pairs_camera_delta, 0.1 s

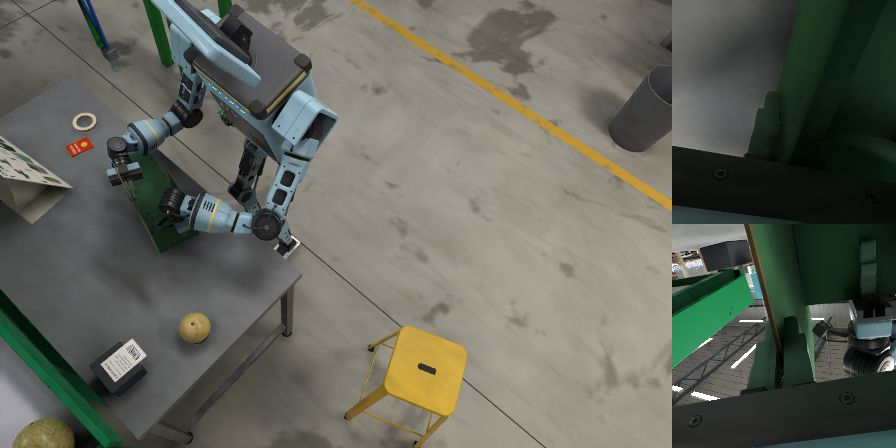R -730 -97 1722, 40 87 -30, 90 -31 30, 3. L -546 25 1717, -11 46 88, -56 -76 33, 9. Base. Camera 1647, 9 -46 -88

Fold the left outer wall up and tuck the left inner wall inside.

R: position x=+4 y=+6 z=-1 rotation rx=+0.0 ry=-2.4 rz=-4.7 grip=+15 | L: position x=+10 y=-11 z=+5 rotation rx=+0.5 ry=-2.0 rz=-4.9 grip=-9 | base forward=+0 left=+0 turn_left=+0.0
